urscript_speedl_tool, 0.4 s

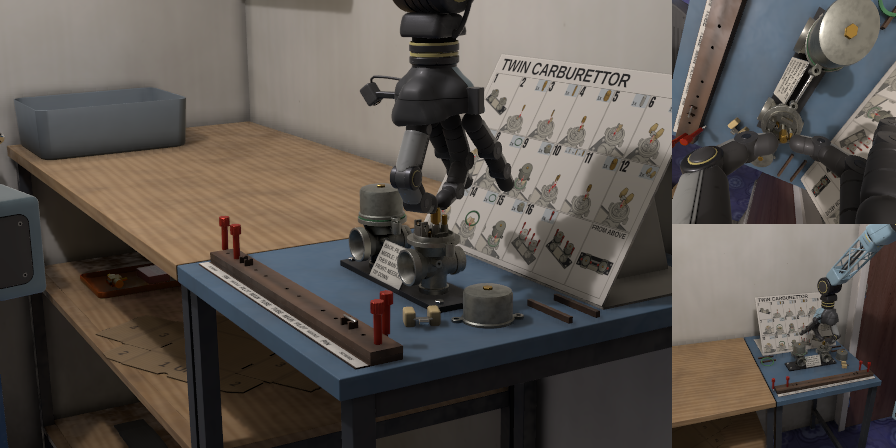R 115 317 1349, 0 100 0, 60 0 80, 13, tips 0 -19 158, 30 122 160, 0 17 161, -30 124 157. Base. Camera 1232, -1 24 97, 100 3 0

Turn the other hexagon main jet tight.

speedl(in_tool([0.000, 0.000, 0.003, 0.02, 0.01, -0.27]), a=5)
rq_move(233)
set_thumb([0.000, 0.000, 0.000])
set_index([0.000, 0.000, 0.000])
set_middle([0.000, 0.000, 0.000])
set_ring([0.000, 0.000, 0.000])
set_base([0.000, 0.000, 0.000])
